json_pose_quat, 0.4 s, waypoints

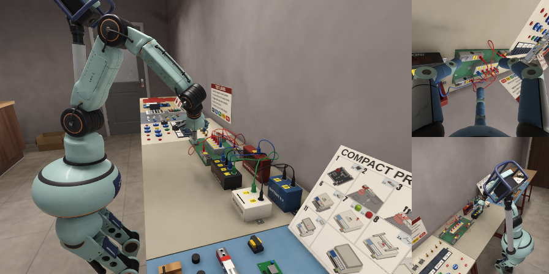R 437 -36 189, 14 61 -78, 18 76 63, 77, tips 0 -46 146, 40 23 147, -40 23 146. Base. Camera 236 -956 499, 25 91 -33, 96 -27 -1
{"arm": {"position": [0.437, -0.036, 0.189], "rotation": [0.037, 0.112, 0.936, 0.331], "gripper": 0.077, "thumb": [0.000, -0.046, 0.146], "index": [0.040, 0.023, 0.147], "middle": [-0.040, 0.023, 0.146]}, "base": [0.000, 0.000, 0.000]}

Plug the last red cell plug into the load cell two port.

{"arm": {"position": [0.393, -0.108, 0.189], "rotation": [0.122, 0.334, 0.884, 0.302], "middle": [-0.041, 0.023, 0.146]}}
